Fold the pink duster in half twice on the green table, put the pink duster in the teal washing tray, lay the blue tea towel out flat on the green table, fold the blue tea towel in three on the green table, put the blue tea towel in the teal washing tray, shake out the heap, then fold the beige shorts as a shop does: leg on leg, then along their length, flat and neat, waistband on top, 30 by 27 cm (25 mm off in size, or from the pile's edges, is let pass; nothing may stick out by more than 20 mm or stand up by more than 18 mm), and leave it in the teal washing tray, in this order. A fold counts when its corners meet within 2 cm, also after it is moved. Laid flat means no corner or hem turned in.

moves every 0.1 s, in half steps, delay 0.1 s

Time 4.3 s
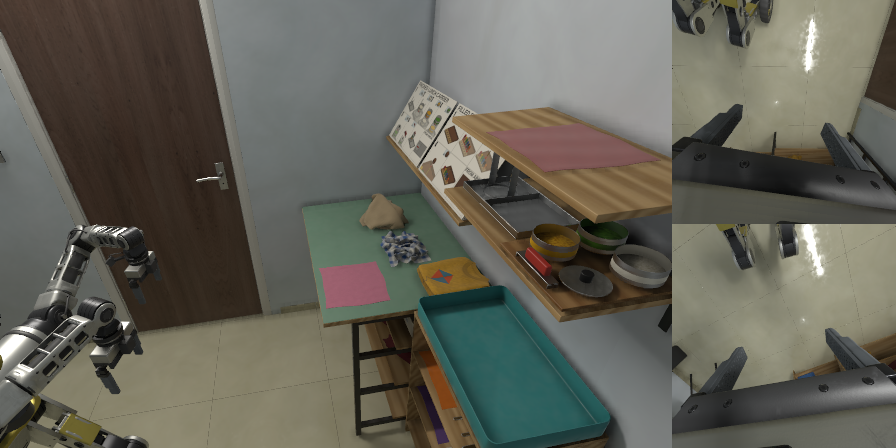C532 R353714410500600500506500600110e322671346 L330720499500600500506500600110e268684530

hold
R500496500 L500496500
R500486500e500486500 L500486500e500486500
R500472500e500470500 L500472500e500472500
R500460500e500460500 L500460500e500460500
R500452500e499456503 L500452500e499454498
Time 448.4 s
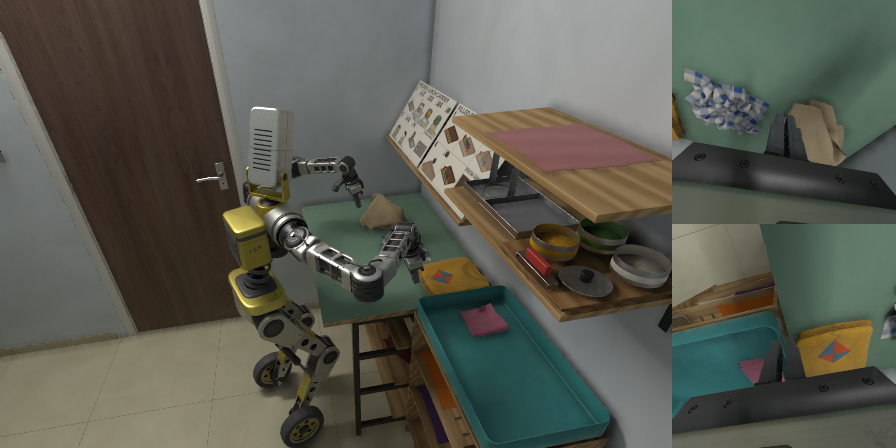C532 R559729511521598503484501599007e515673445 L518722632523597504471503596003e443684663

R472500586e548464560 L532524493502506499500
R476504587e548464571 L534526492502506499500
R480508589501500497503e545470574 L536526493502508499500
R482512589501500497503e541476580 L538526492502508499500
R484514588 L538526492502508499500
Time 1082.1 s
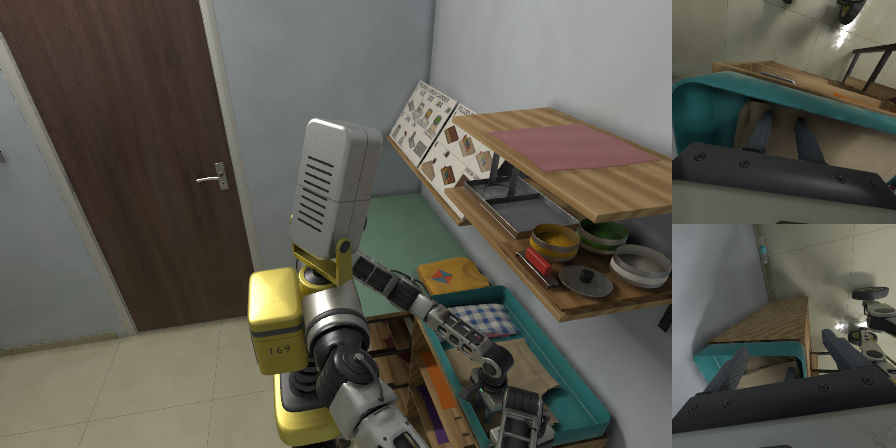C532 R589726354520598505405521477101e539662292 L589758400500600500479500598032e540693453

L500508500
L500510500500500500497
L500510500
L500510500
L500508500
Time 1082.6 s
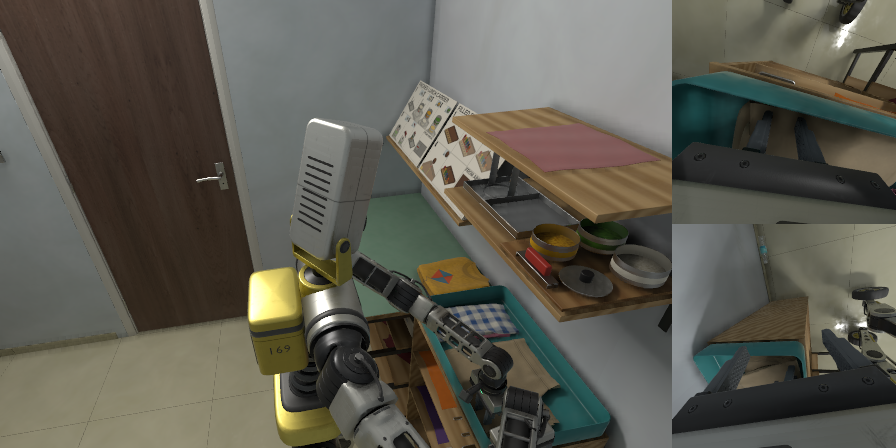C532 R589726354520598505405521477101e539662292 L589759401500600500479500598032e540693452

L500506500
L500506500
L500506500500500500503
hold
hold
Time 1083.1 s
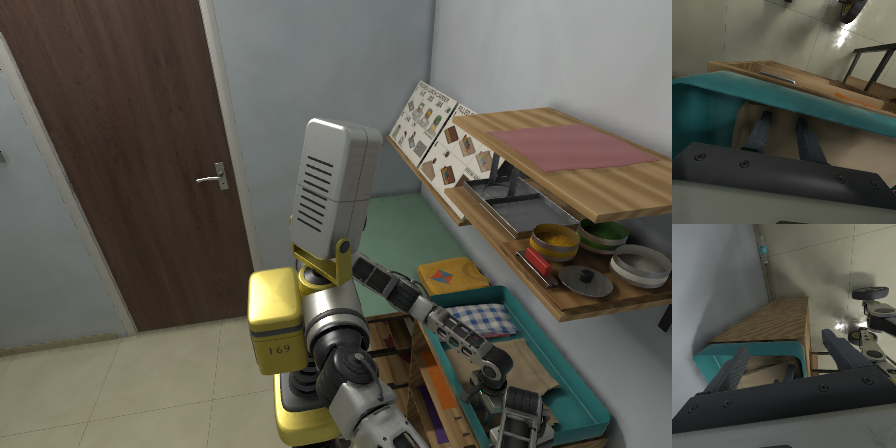C532 R589726354520598505405521477101e539662292 L589760401500600500479500598034e540693452

L497504499500500500497
hold
hold
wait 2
L500494500e509492505
Re503492501 L498482501501500502503e508490509
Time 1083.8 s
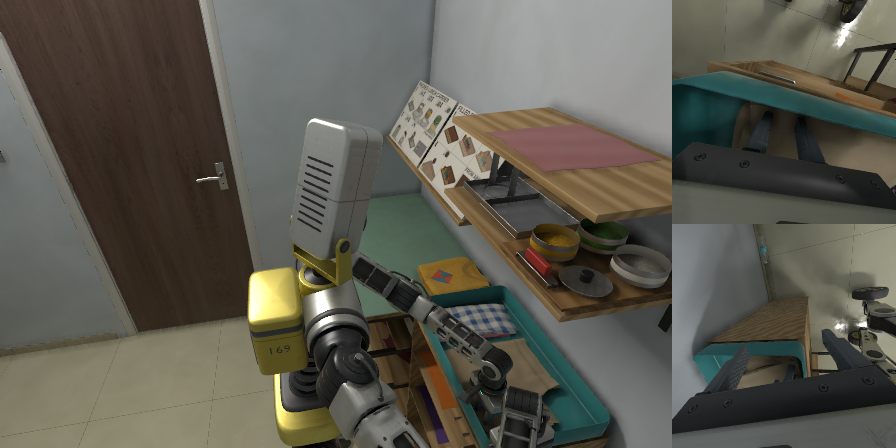C532 R589726354520598505405521477101e539662292 L589760400501600500479500598031e540693452

L500468500
L500460500500500500508
L502454504500502496500
L501450508501502493510
L499452518501502493500
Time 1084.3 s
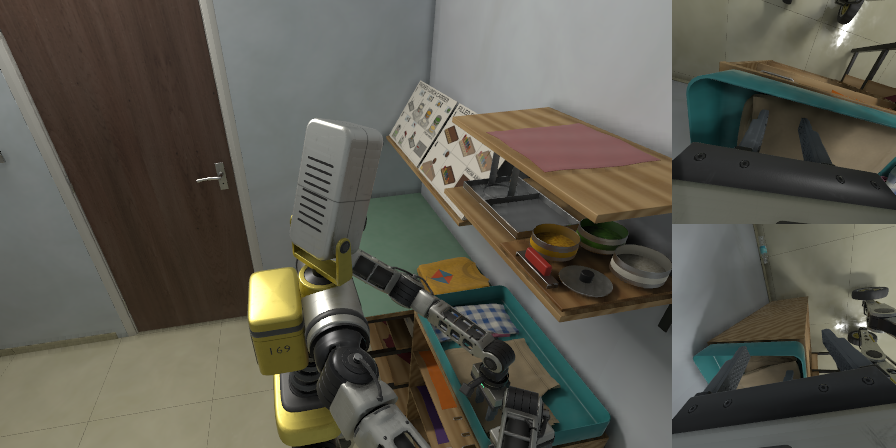C532 R589726354520598505405521477101e539661292 L589751401501600500480500598042e542691455

L497456523501502493509
L499458529502502490500
L498460531502504490509
L498464536502504490500
L497466538502502490508
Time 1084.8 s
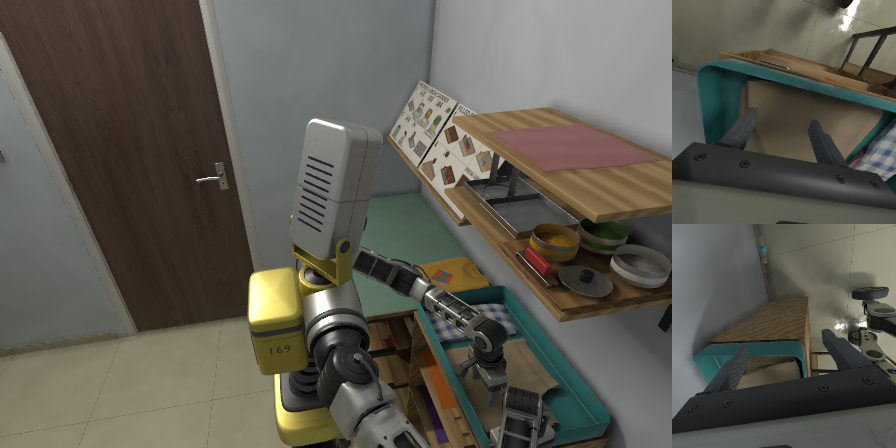C532 R589726354520598505405521477101e539661292 L589739407510599502482500598070e543690466

L497466538503502492500
L495468539501502493505
L496472541501500493500e496490545
L497476543501500493504e496490545
L498480540501500493500
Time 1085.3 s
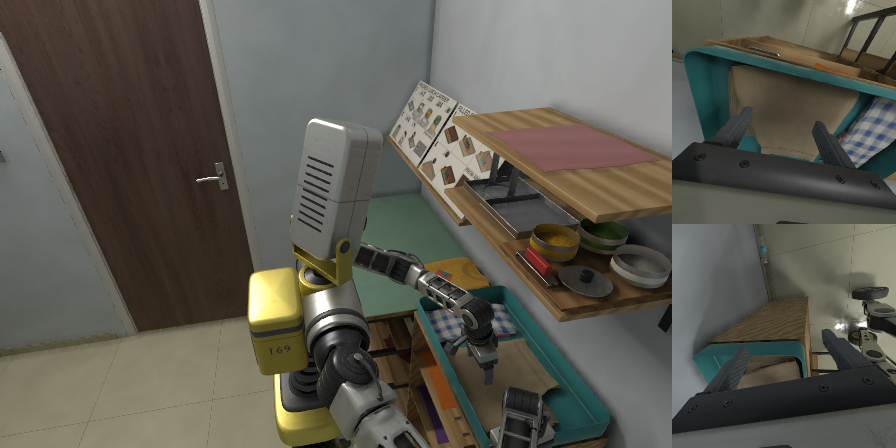C532 R589726354520598505405521477101e539661292 L588730418518598503484500599083e542688478

L498484536502500495500
L499488529502500495500
L499492522
L498496512
L499500503500500500503
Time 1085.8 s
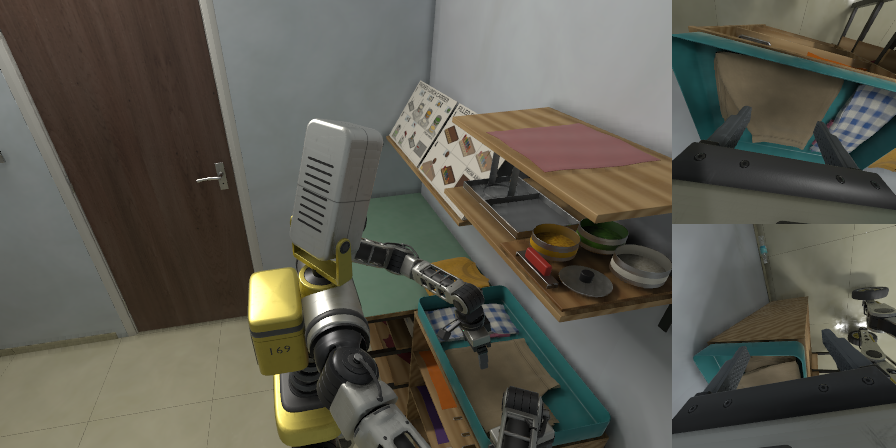C532 R589726354520598505405521477101e539661292 L587726427524597504484500599087e540687486

hold
hold
hold
hold
B496500500
B486500500
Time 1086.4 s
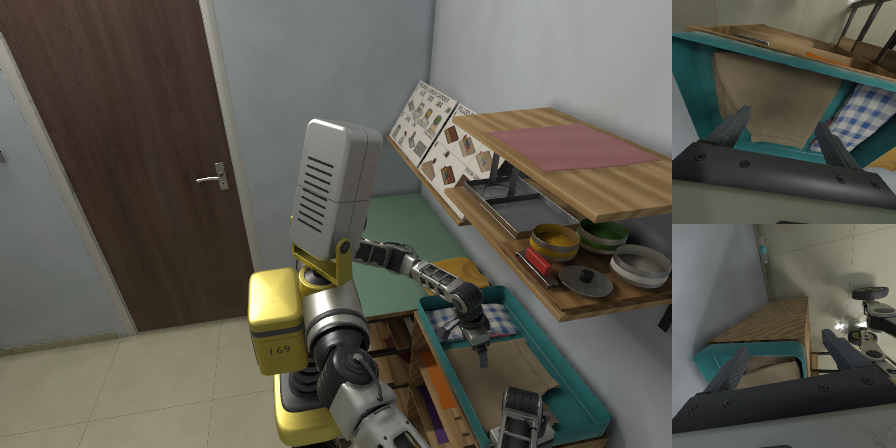C532 R589726354520598505405521477101e539661292 L587726427524597504484500599090e540687487

B471500499
B458500499
B448500499
B443500500
L500498500 B443500500
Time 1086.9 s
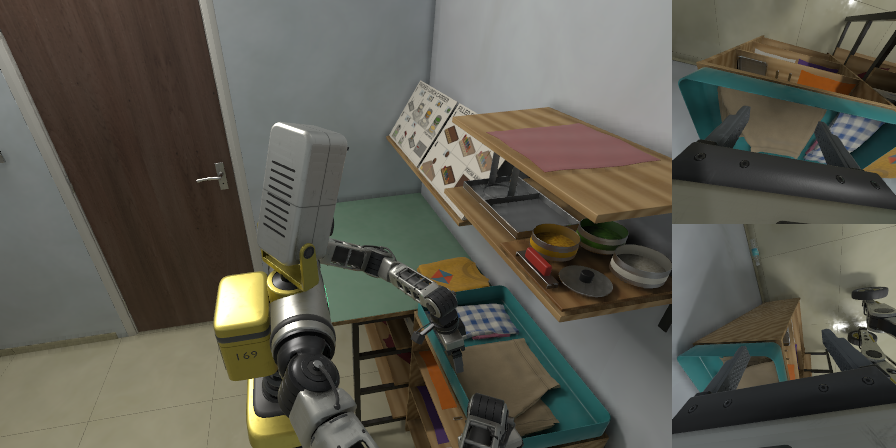C532 R569726351520598505405521478101e522661289 L567726424524597504484500599090e523687484

B447500499
B455500499
B467500499
B482500500
hold
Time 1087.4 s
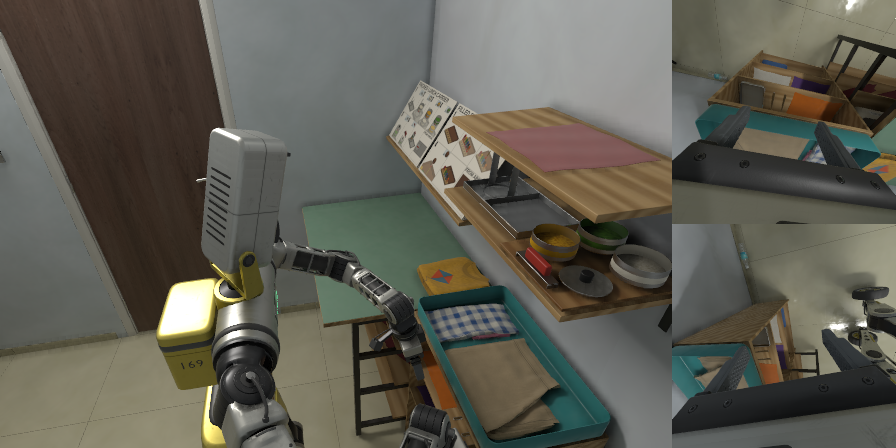C532 R544725346521598505405521478101e495661284 L543725419524597504485500599090e497687479

hold
hold
hold
hold
hold
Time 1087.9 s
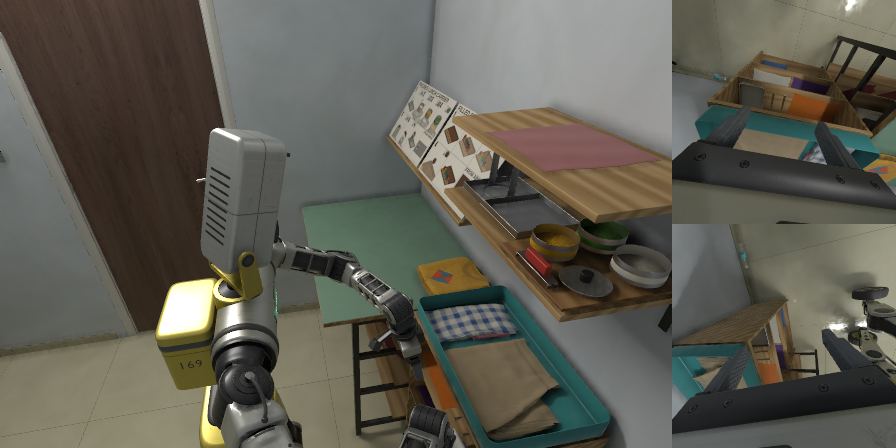C532 R545726347520598505405521478101e495661284 L543725420524597504484500599090e496687479

hold
hold
hold
hold
hold
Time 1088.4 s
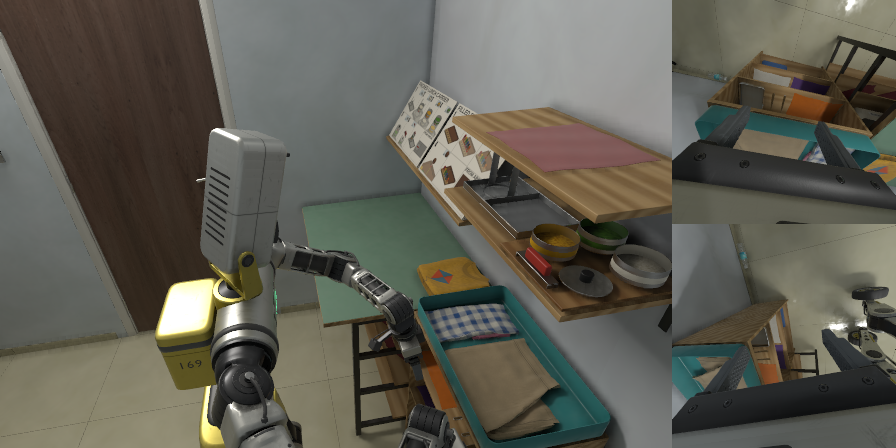C532 R545726347520598505405521478101e494661284 L543726420524597504484500599090e496687479

hold
hold
hold
hold
hold
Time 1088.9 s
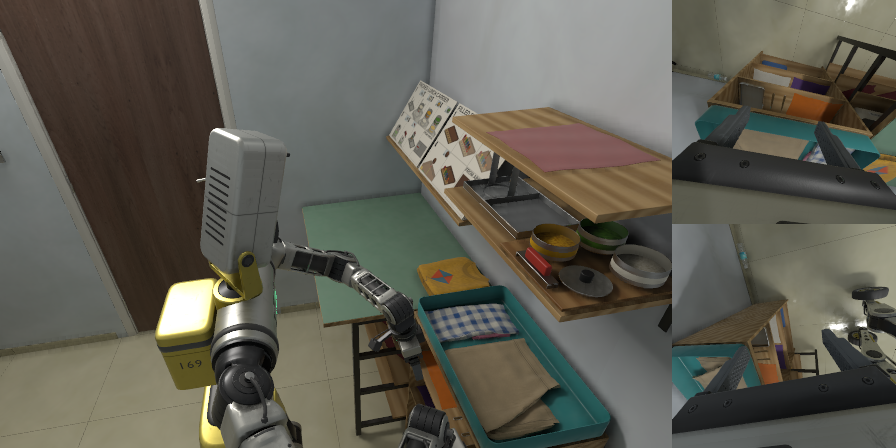C532 R545726347520598505405521478101e494661284 L543726420524597504484500599090e496687479

done
